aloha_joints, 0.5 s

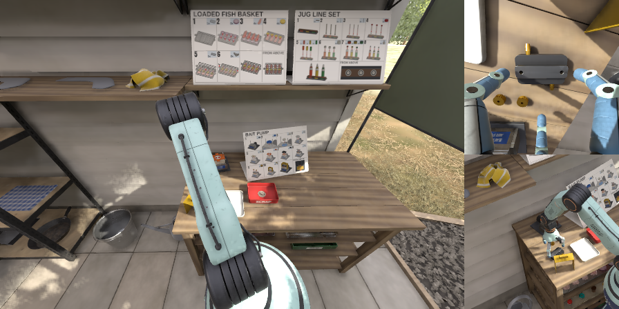R joints 70 38 105 15 35 -66, 145 -465 42, 0 0 -100, 97 -26 0, 114, tips 0 -65 147, 56 33 147, -56 32 147. Torso joints 256. Base. Head -90 38. Camera -26 124 718, 0 -79 -61, -100 0 0
[1.213, 0.658, 1.835, 0.256, 0.613, -1.158, 0.80, 0.000, -0.065, 0.147, 0.056, 0.033, 0.147, -0.056, 0.032, 0.147, 0.256, 0.000, 0.000, 0.000, -1.567, 0.655]

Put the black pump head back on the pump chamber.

[1.204, 0.714, 1.829, 0.270, 0.564, -1.169, 0.67, 0.000, -0.052, 0.147, 0.046, 0.027, 0.147, -0.046, 0.026, 0.147, 0.256, 0.000, 0.000, 0.000, -1.566, 0.655]
